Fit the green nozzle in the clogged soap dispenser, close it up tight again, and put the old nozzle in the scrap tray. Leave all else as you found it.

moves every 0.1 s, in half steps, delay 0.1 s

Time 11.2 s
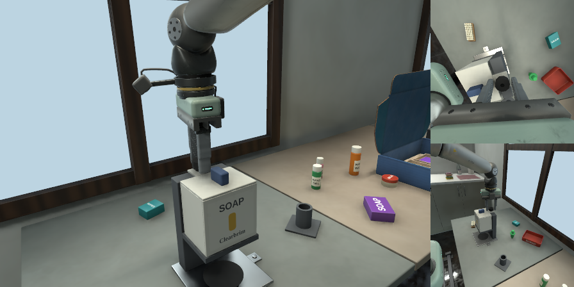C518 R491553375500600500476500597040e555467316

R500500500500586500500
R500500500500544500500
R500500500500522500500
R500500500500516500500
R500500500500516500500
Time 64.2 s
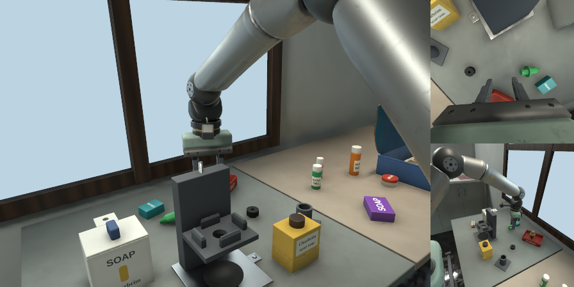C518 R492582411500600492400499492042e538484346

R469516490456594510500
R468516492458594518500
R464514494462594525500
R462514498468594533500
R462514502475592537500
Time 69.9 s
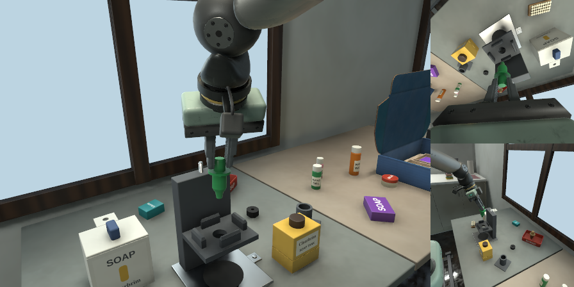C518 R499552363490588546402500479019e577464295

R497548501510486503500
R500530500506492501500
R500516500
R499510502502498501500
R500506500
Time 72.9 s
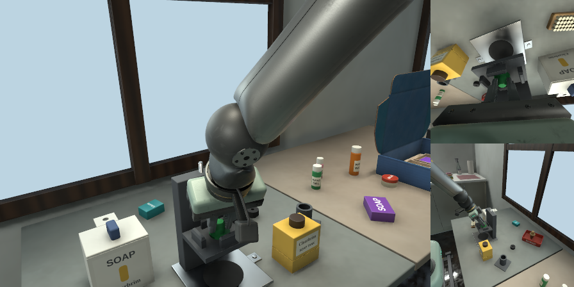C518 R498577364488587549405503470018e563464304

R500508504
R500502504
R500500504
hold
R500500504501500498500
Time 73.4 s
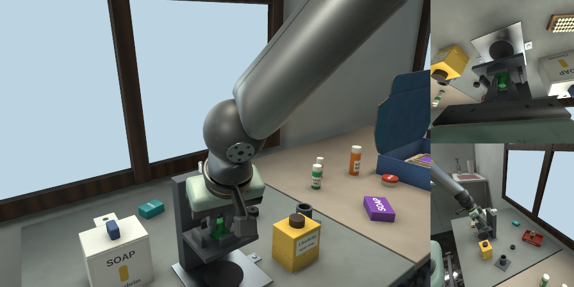C518 R498577364489588546405504470018e563465304

hold
hold
R500508504
R500512504
R500514504
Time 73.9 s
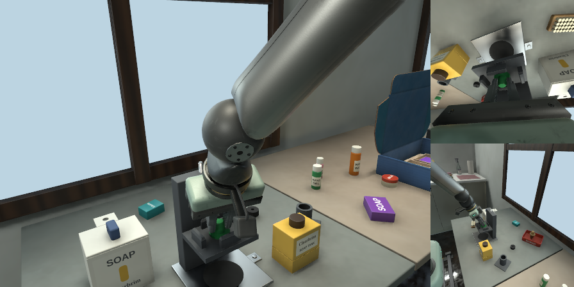C518 R498577364489588547405505470018e563464305

hold
hold
R501508503
R500504500
hold
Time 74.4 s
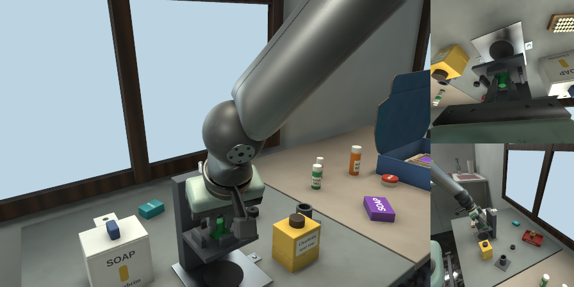C518 R498577364489588547405505470018e563465304

R500502500
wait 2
R500502500500500500510
hold
R500502500
hold
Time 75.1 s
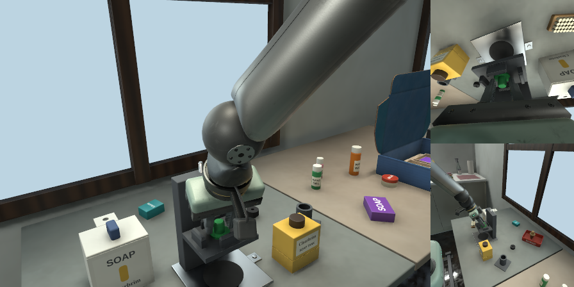C518 R498578364489588547405505470028e563465304

R501500498492496498500
R501502498481488497500
R500502500473480495500
R500502500470474493500
R499502497469474490500
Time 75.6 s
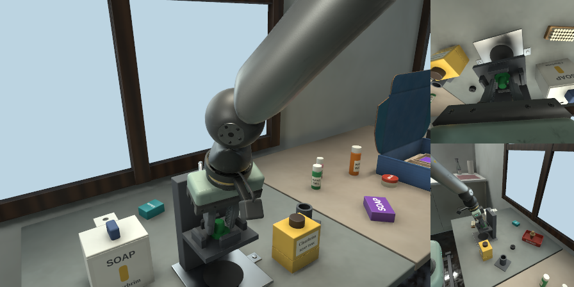C518 R498578364488594532409503459028e563465305

R500502496473476487500
R500502496480482491482
hold
R500500500496498498500
hold
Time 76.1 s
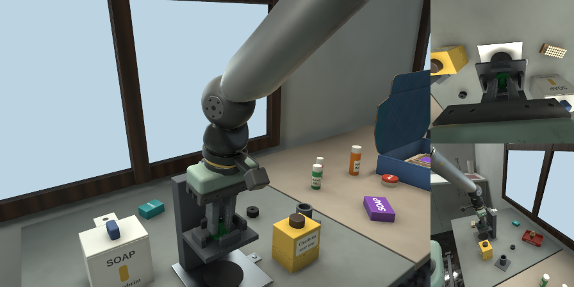C518 R499578363491599513416500446018e560465310

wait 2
R500506500
R500510500
R500516500
R500522500
R500528500
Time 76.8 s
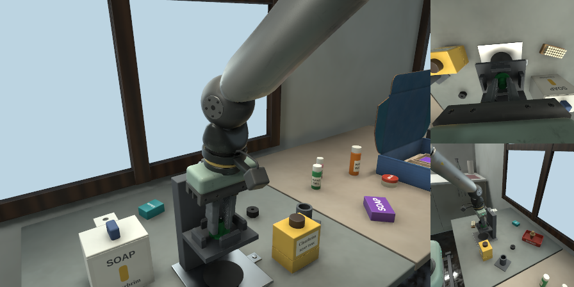C518 R499578363491599513416500445018e560465310

R500532500
R499536502
R499536502497500496500
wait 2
R499528502
R499520502
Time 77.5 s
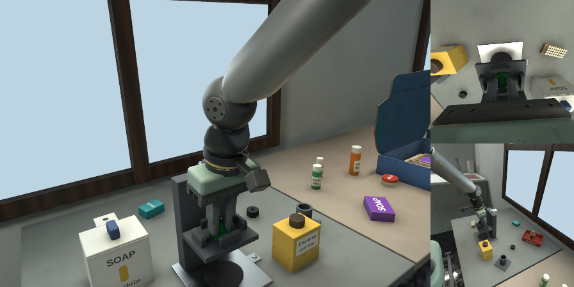C518 R499578363491599514416500445018e560465310

R499510502
R499502502
R499500502
hold
hold
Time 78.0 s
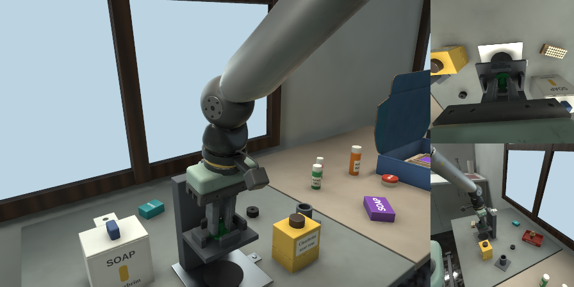C518 R499578363492599513416500445018e560466310

R500508500
R500512500
R500514500
hold
hold
R499500502500500500500
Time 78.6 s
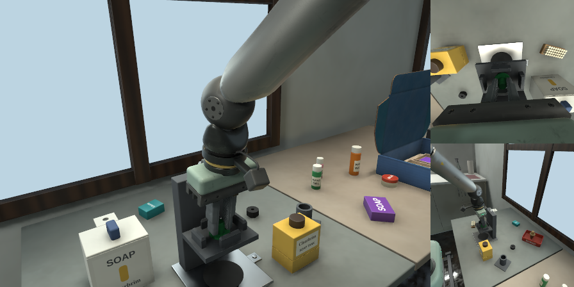C518 R499578363491599513416500445018e560465310

hold
hold
hold
R500500500
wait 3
R500500500500500500510
hold
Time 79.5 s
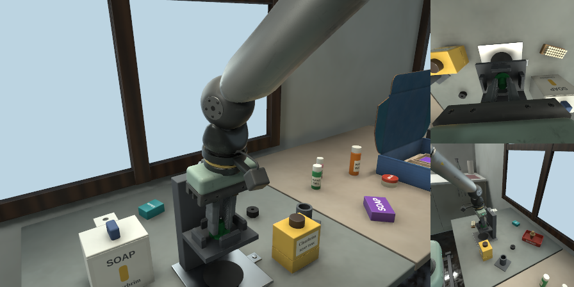C518 R499578363492599513416500445018e560465310

hold
hold
R500496500
R500482500
R504466502500500500540
R521452507496500498540
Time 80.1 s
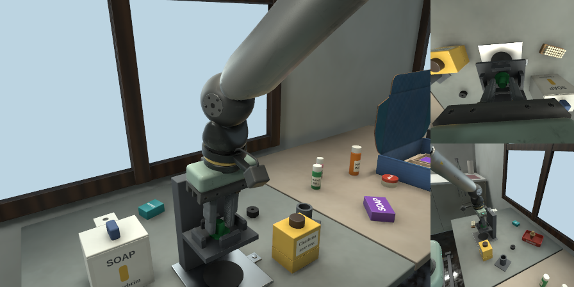C518 R499576363492599513416500445028e561465309

R545446513495500497540
R575468521491500495525
R597494528490498492500
R604516532490498492500
R600526530490500492500
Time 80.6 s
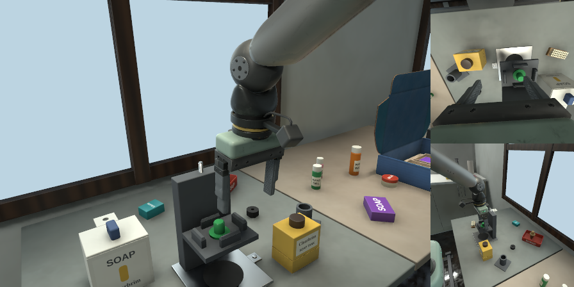C518 R517568368496600507417500445093e569464304

R586534526492500493500
R568538521493500496500
R543534512
R521526507499500497500
R508518502499500497500
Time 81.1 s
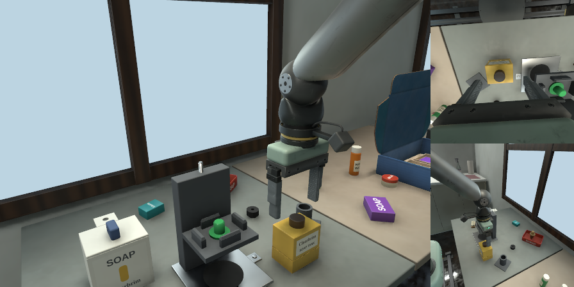C518 R535576374499600500417499445093e568464308

R504512502
R500506500
hold
hold
R500502500
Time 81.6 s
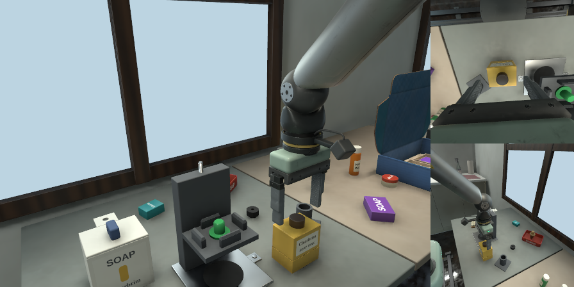C518 R536579374500600500417500445093e567465310

R500512500
R500524500
R500534500
R500538500
R498532499
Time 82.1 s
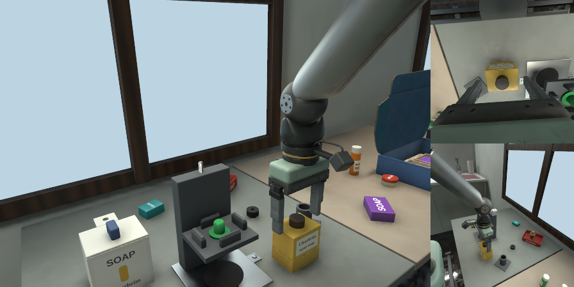C518 R536586374500600500417500445093e564465314

R498524499
R500516500
R500510500
R500504500
hold
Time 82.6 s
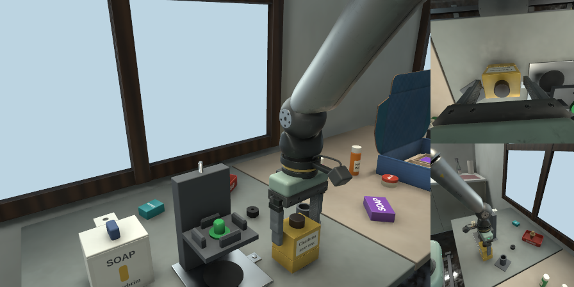C518 R536590374500600500417500445093e563466317

R500500500500500500474
hold
hold
hold
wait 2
R500488500500500500490
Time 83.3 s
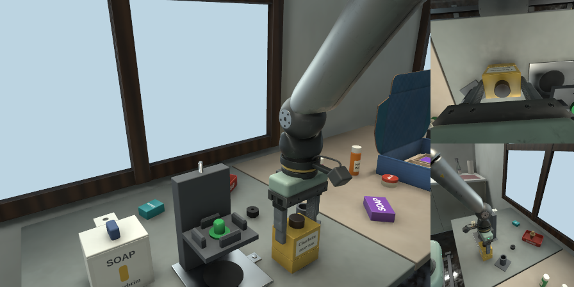C518 R536590374500600500417500445074e563466317

R500472500
R500452500
R498434499
R490416497
R478406495
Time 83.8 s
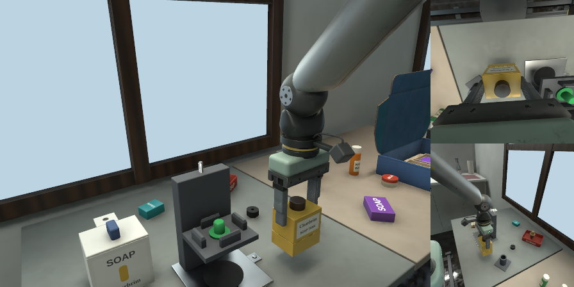C518 R535575374500600500417500445074e568464307

R458410489
R442420482
R426436478
R416450475
R408466472
